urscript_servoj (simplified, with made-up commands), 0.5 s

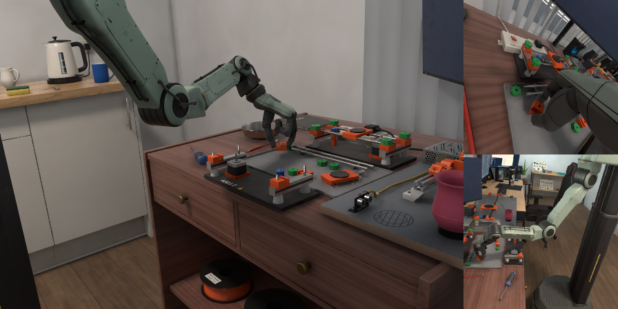R joints -26 30 73 -34 -87 64, 704 189 49, 0 0 -100, 76 -65 0, 15, tips 19 31 149, 21 78 150, 9 52 77, -14 51 69. Torso joints 605. Base. Camera -92 -809 412, 50 81 -30, 84 -54 -6
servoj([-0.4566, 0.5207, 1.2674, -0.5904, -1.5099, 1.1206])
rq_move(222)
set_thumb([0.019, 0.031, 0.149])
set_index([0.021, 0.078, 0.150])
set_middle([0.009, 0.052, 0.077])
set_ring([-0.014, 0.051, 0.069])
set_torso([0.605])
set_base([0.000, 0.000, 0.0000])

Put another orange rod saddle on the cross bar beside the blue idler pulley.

servoj([-0.2853, 0.2700, 1.7333, -0.4202, -1.5005, 0.6611])
rq_move(254)
set_thumb([0.021, 0.049, 0.144])
set_index([0.023, 0.062, 0.145])
set_middle([0.009, 0.054, 0.076])
set_ring([-0.014, 0.051, 0.067])
set_base([0.000, 0.000, 0.0002])
